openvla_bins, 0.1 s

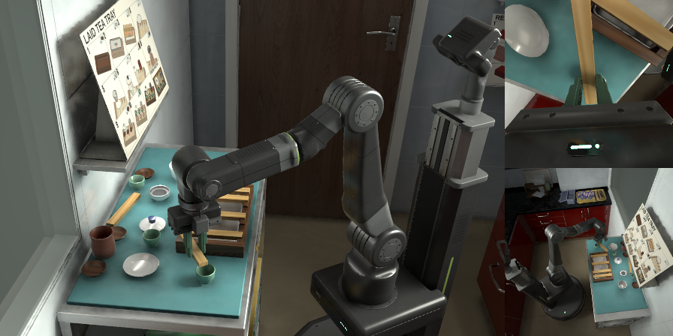R -132 188 1290, -3 85 52, 89 -21 40, 21. Base. Camera 927, 2 -85 -52

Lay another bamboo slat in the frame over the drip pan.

131 123 135 129 115 120 0 128 128 128
